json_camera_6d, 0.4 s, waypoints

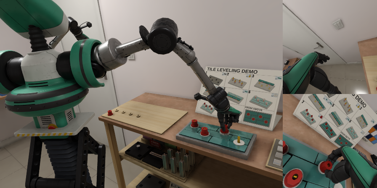R 394 155 907, 14 93 34, 74 -32 59, 18, tips 13 30 123, 24 65 125, 6 62 124, -10 41 61, -21 40 55. L -360 -287 1323, 13 94 33, -18 35 -92, 96, tips 15 12 123, 21 -106 124, 4 -106 125, -13 -107 122, -28 -104 102. Base. Camera 1412, -13 -93 -33
{"right": {"position": [0.394, 0.155, 0.907], "rotation": [-0.656, -0.168, 0.736, 0.742, -0.321, 0.588], "gripper": 0.018, "thumb": [0.013, 0.030, 0.123], "index": [0.024, 0.065, 0.125], "middle": [0.006, 0.062, 0.124], "ring": [-0.010, 0.041, 0.061], "little": [-0.021, 0.040, 0.055]}, "left": {"position": [-0.360, -0.287, 1.323], "rotation": [0.975, -0.065, -0.214, -0.179, 0.347, -0.921], "gripper": 0.096, "thumb": [0.015, 0.012, 0.123], "index": [0.021, -0.106, 0.124], "middle": [0.004, -0.106, 0.125], "ring": [-0.013, -0.107, 0.122], "little": [-0.028, -0.104, 0.102]}, "base": [0.000, 0.000, 0.000]}

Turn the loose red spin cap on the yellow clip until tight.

{"right": {"position": [0.392, 0.155, 0.907], "rotation": [-0.455, -0.241, 0.857, 0.880, -0.271, 0.391], "gripper": 0.003, "thumb": [0.018, 0.048, 0.118], "index": [0.022, 0.053, 0.122], "middle": [0.006, 0.057, 0.122], "ring": [-0.010, 0.042, 0.057], "little": [-0.021, 0.041, 0.053]}, "left": {"position": [-0.361, -0.287, 1.322], "rotation": [0.975, -0.066, -0.214, -0.179, 0.348, -0.920], "gripper": 0.096, "thumb": [0.015, 0.012, 0.123], "index": [0.021, -0.106, 0.124], "middle": [0.004, -0.106, 0.125], "ring": [-0.013, -0.107, 0.122], "little": [-0.028, -0.104, 0.102]}, "base": [0.000, 0.000, 0.000]}
